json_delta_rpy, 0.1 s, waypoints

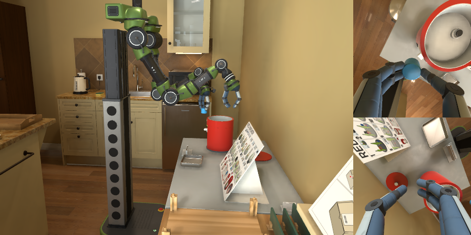R 623 -177 333, 1 0 -100, -89 45 -1, 20, tips 0 -19 146, 12 18 147, -12 18 147. L 464 64 264, -1 0 -100, 47 -88 -1, 31, tips 0 25 144, 12 -24 146, -12 -24 146. Base. Camera 485 -1899 656, -10 97 -23, 99 11 1

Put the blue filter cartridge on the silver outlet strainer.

{"right": {"position": {"x": -0.2, "y": -0.2, "z": -0.1}, "grip": 0.15, "thumb": {"thumb_x": 0.0, "thumb_y": 0.6, "thumb_z": -0.5}, "index": {"index_x": 0.0, "index_y": -0.1, "index_z": 0.0}, "middle": {"middle_x": 0.0, "middle_y": -0.1, "middle_z": 0.0}}, "left": {"position": {"x": 41.7, "y": -21.8, "z": 3.1}, "rotation": {"roll": -0.1, "pitch": -0.5, "yaw": 8.4}, "grip": 0.13, "thumb": {"thumb_x": 0.0, "thumb_y": -14.0, "thumb_z": -4.6}, "index": {"index_x": 0.0, "index_y": 12.4, "index_z": -3.6}, "middle": {"middle_x": 0.0, "middle_y": 12.9, "middle_z": -3.9}}, "base": {"forward": 0.0, "left": 0.4, "turn_left": 0.0}}
